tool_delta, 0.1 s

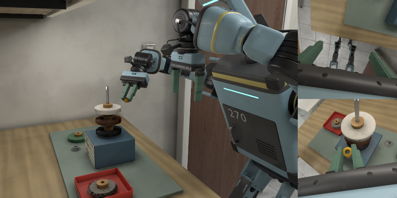R -87 262 1032, -30 64 -70, -92 -1 39, 19. L 114 182 780, 0 100 0, -44 0 90, 110. Base. Camera 507, 0 25 97, 100 -1 0

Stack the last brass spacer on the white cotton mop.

R552511484490501509490 L500500499500500500500
